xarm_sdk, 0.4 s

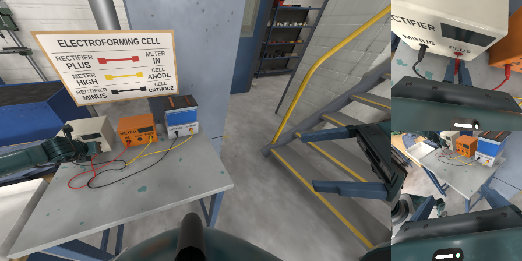R 275 -241 281, 37 77 -52, 92 -40 7, 110. L 521 434 49, 64 20 -74, 28 -96 -1, 10. Base. Camera 115 -2 488, 77 -2 -63, -3 -100 0
right.set_servo_cartesian([275.2, -241.0, 280.9, 172.9, -58.2, 72.6])
right.set_gripper_position(850)
left.set_servo_cartesian([521.0, 433.9, 48.5, -179.4, -42.3, 16.1])
left.set_gripper_position(80)
base.move(0.0, 0.0, 0.0)

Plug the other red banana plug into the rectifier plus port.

right.set_servo_cartesian([275.1, -241.0, 280.9, 172.9, -58.2, 72.6])
left.set_servo_cartesian([530.4, 437.9, 49.8, -179.4, -42.4, 16.2])
left.set_gripper_position(0)
base.move(-0.1, 0.0, 0.0)
